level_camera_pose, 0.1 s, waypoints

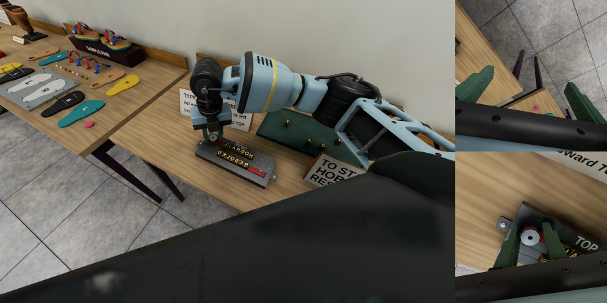R -48 401 328, -1 100 0, 97 1 22, 35. L -363 126 135, 0 100 0, -95 0 -30, 110. Base. Head -17 56. Camera 440, 0 83 56, 100 0 0
R488600332499600500597501522035 L409532284500600500405500470110 B500500500 E500500

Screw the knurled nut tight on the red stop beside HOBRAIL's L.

R488600332499600500544501590035 L409531284500600500405500470110
